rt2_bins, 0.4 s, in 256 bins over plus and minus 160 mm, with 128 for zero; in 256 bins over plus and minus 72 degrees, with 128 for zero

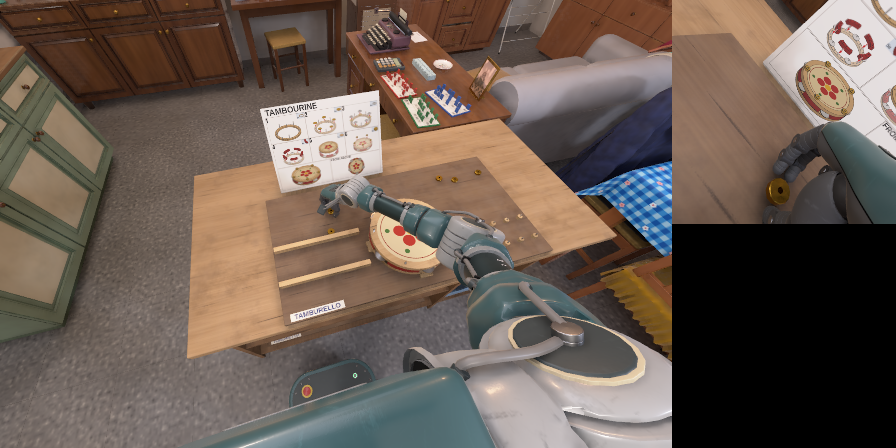R 632 -144 29, 0 0 -100, 94 34 0, 31, tips 15 24 124, 23 70 125, 6 70 125, -10 40 66, -21 39 60. Base. Camera 121 -22 762, 52 -14 -84, -27 -96 0

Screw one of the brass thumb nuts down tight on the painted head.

0 128 128 128 128 128 128 241 128 130 128 128 124 128 128 124 128 128 128 128 128 128 128 128 128 128
